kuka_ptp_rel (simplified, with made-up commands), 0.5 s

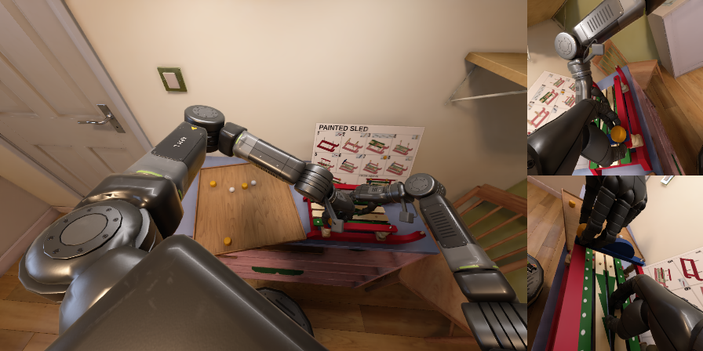R joints 54 16 -51 60 79 -74 -64, 527 -47 79, 1 1 -100, -1 100 1, 16, tips 15 31 124, 23 61 125, 6 62 125, -10 40 66, -22 39 59. L joints 80 34 -100 117 46 -55 53, 394 13 145, 0 0 -100, -72 70 0, 32, tips 15 -23 125, 24 -70 125, 7 -70 125, -10 -40 66, -21 -39 59. Torso joints 369. Base. Head 34 49. Camera 54 46 658, 54 37 -75, 57 -82 0

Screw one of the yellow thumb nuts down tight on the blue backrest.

R: GRIP(30.0)
R: SET_thumb({thumb_x 1.0, thumb_y 1.9, thumb_z -0.4})
R: SET_index({index_x 0.6, index_y 1.4, index_z 0.1})
L: PTP_REL {A1 -7.08, A2 -12.54, A3 5.92, A4 -1.24, A5 -9.32, A6 -38.24, A7 41.97}
L: GRIP(32.0)
